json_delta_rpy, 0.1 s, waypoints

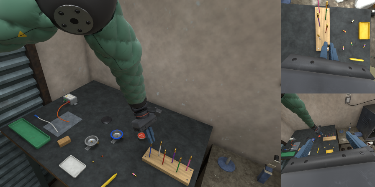R 635 -121 560, 53 78 -34, 84 -55 5, 110. L 785 342 146, 33 -38 -86, -76 -65 -1, 7. Camera 648 -154 727, 12 83 -54, 99 -11 6

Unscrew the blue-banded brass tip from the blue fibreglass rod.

{"right": {"position": {"x": 0.8, "y": -0.3, "z": -0.1}, "rotation": {"roll": -0.1, "pitch": 0.0, "yaw": 0.0}}, "left": {"position": {"x": -0.4, "y": -1.1, "z": -1.0}, "rotation": {"roll": -0.2, "pitch": 0.5, "yaw": 24.1}, "grip": 0.00}}
